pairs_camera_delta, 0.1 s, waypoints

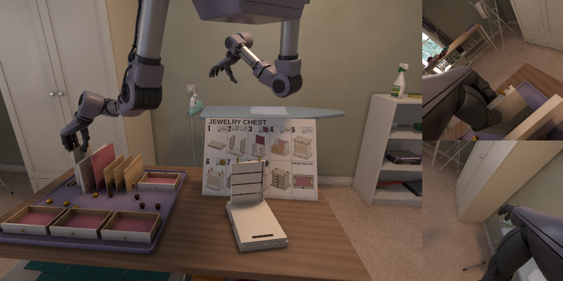R 64 -304 1220, 0 89 45, -68 -33 66, 96, tips 15 -37 107, 29 132 104, 5 133 105, -19 133 102, -45 125 81. L -528 34 961, 2 94 35, 97 6 -23, 10, tips 15 -31 124, 21 -57 126, 5 -54 126, -11 -55 122, -30 -54 110. Base. Camera 1329, -2 -94 -35

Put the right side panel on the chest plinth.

R: position x=+0 y=+0 z=+0 rotation rx=-0.1 ry=-0.4 rz=-0.2 thumb thumb_x=+0 thumb_y=-1 thumb_z=-1 index index_x=+0 index_y=+0 index_z=-1 middle middle_x=+0 middle_y=+0 middle_z=-1 ring ring_x=+0 ring_y=+0 ring_z=+0 little little_x=-1 little_y=+1 little_z=+0 | L: position x=+1 y=-2 z=-1 rotation rx=-0.3 ry=+0.1 rz=+0.2 grip=-10 thumb thumb_x=+4 thumb_y=-34 thumb_z=-15 index index_x=-1 index_y=+18 index_z=-8 middle middle_x=+0 middle_y=+8 middle_z=-5 ring ring_x=+0 ring_y=+8 ring_z=-2 little little_x=+1 little_y=+3 little_z=-1 | base forward=-1 left=+0 turn_left=+0.0
